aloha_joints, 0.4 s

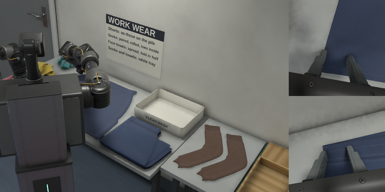R joints 94 5 -127 39 -70 -10 2, 764 -324 769, 39 -52 -76, -80 -59 0, 44. L joints 102 7 -115 75 -62 15 -73, 615 71 766, 9 -12 -99, -80 -60 0, 44. Torso joints 561. Base. Camera -1175 -40 1847, 80 -28 -54, -29 -95 5
[1.778, 0.127, -2.008, 1.316, -1.078, 0.261, -1.266, 0.40, 1.636, 0.082, -2.209, 0.677, -1.217, -0.175, 0.036, 0.40, 0.561, 0.000, 0.000, 0.000]

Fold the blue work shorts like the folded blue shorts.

[1.772, 0.126, -2.012, 1.309, -1.073, 0.259, -1.271, 0.31, 1.628, 0.077, -2.212, 0.660, -1.211, -0.168, 0.027, 0.40, 0.561, 0.000, 0.000, 0.001]
